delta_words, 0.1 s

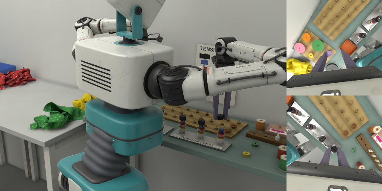R 285 474 1148, 0 100 1, 100 0 4, 25. L -11 433 1421, 0 100 -1, 23 -1 -97, 60. Base. Camera 585, 0 33 95, 100 0 0

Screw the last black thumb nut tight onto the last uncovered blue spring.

R right 3 down 1 near 6 tipaway 0 close 11 L right 0 B500500500
